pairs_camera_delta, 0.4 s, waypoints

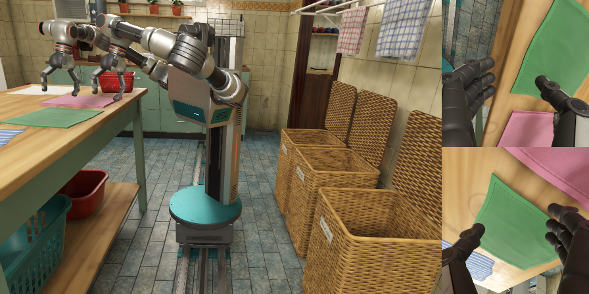R -654 -232 1143, -16 98 11, 82 7 56, 87, tips 0 -53 145, 23 52 147, 0 51 146, -23 52 146. L -437 -205 1069, -32 94 13, -90 -25 -36, 56, tips 0 38 145, 23 -36 146, 0 -36 147, -23 -36 147. Base. Camera 1151, 4 -94 -35

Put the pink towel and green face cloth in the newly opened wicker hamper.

R: position x=+1 y=+0 z=+0 rotation rx=+0.0 ry=+0.2 rz=-0.4 grip=+1 thumb thumb_x=+0 thumb_y=+0 thumb_z=+0 index index_x=+0 index_y=+0 index_z=+0 middle middle_x=+0 middle_y=+0 middle_z=+0 ring ring_x=+0 ring_y=+0 ring_z=+0 | L: position x=+1 y=+0 z=-1 rotation rx=+0.0 ry=-0.1 rz=+0.3 grip=+1 thumb thumb_x=+0 thumb_y=+0 thumb_z=+0 index index_x=+0 index_y=+0 index_z=+0 middle middle_x=+0 middle_y=+0 middle_z=+0 ring ring_x=+0 ring_y=+0 ring_z=+0 | base forward=-3 left=-3 turn_left=-5.0
